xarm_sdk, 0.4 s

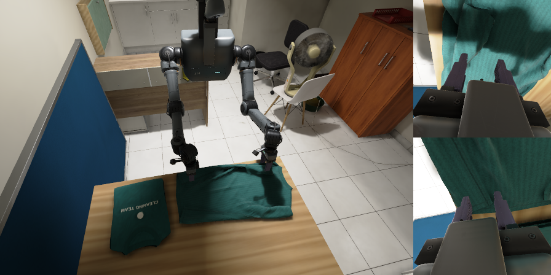R 666 -146 863, 1 0 -100, 99 11 1, 41. L 648 280 887, 14 1 -99, 98 11 14, 50. Base. Camera 1256 -118 1838, -66 6 -75, 9 100 1
right.set_servo_cartesian([666.4, -146.2, 863.0, 179.6, 0.1, 96.1])
right.set_gripper_position(370)
left.set_servo_cartesian([647.7, 279.6, 887.3, 172.2, 0.3, 96.2])
left.set_gripper_position(453)
base.move(0.0, 0.0, 0.0)

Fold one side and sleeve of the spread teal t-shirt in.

right.set_servo_cartesian([668.8, -157.3, 858.0, 179.6, 0.1, 99.0])
left.set_servo_cartesian([647.3, 260.4, 882.2, 173.6, 0.0, 96.2])
left.set_gripper_position(426)
base.move(0.1, 0.0, 0.0)
